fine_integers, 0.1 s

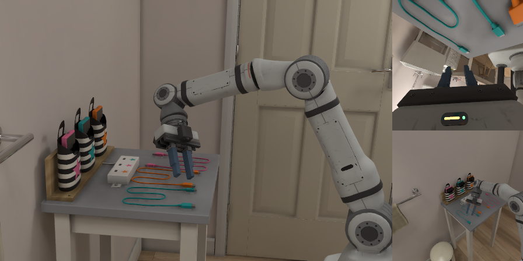R 510 145 932, -45 60 -66, -55 -77 -32, 31. Base. Camera 48 1290 1409, 34 -90 -28, -93 -36 3
51036,14453,93230,-23948,5935,8590,3055,0,0,0

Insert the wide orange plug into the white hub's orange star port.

51687,12756,93159,-25288,4477,8910,3055,17,0,-1
